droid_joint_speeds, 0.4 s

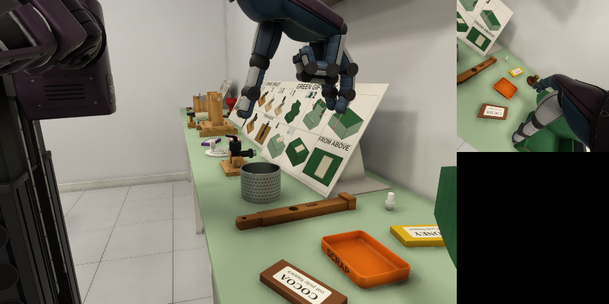R joints -57 66 83 118 88 -80 8, 319 -447 266, 1 7 -100, 100 -5 1, 81, tips 13 -11 103, 20 89 104, 5 90 105, -8 33 56, -18 33 50. Torso joints 671. Base. Camera 170 -701 296, 28 92 -26, 95 -30 -4

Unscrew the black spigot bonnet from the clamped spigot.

[0.50, -0.19, -0.65, -0.06, -0.08, 0.13, 0.12, 0.00, 0.000, 0.000, 0.000, 0.000, 0.000, 0.000, 0.000, 0.000, 0.000, 0.000, 0.000, 0.000, 0.000, 0.000, 0.000, 0.002, 0.000, 0.000, 0.000]
